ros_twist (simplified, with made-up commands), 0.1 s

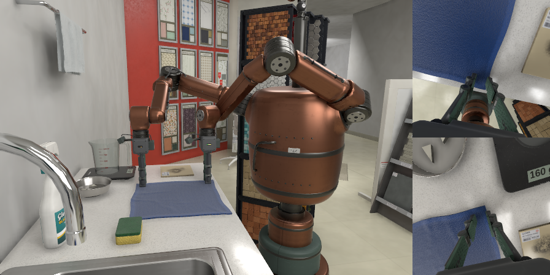R 518 -454 25, 0 0 -100, -73 -69 0, 28. L 336 -259 25, 0 0 -100, -73 -68 0, 28. Camera 1275 392 421, -80 -56 -19, -57 82 0

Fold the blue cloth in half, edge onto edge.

right_twist: {linear: {x: 0.012, y: 0.007, z: 0.000}, angular: {x: 0.00, y: 0.00, z: 0.00}}
right_gripper: {position: 0.018}
left_twist: {linear: {x: 0.011, y: 0.012, z: -0.005}, angular: {x: 0.00, y: 0.00, z: 0.00}}
left_gripper: {position: 0.018}
